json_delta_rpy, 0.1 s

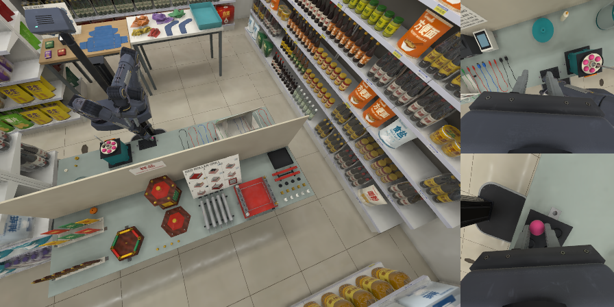R 279 164 30, -10 18 -98, 89 46 0, 30. L 464 197 482, 19 -7 -98, -34 -94 0, 37. Base. Camera 1259 524 1399, -40 18 -90, 34 94 5

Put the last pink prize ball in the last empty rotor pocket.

{"right": {"position": {"x": -0.1, "y": 0.0, "z": 14.4}, "rotation": {"roll": 0.1, "pitch": -0.1, "yaw": -0.3}, "grip": 0.00}}
